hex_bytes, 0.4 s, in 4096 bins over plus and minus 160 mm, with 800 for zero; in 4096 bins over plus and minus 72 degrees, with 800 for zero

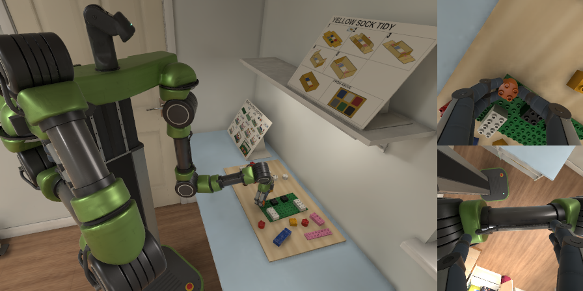R -304 305 379, 0 100 0, 76 0 -65, 126, tips 0 -75 146, 12 74 147, -12 74 147. L 240 883 866, -3 100 -4, 62 5 78, 22, tips 0 19 144, 12 -20 146, -12 -20 146. Base. Camera 1699, 1 54 84, 100 -2 0

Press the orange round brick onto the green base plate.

7FF7FA7FF8008008000008008008008008008008008008007FC7F87D7800800800ED18009438998006E58698006E5869800800800
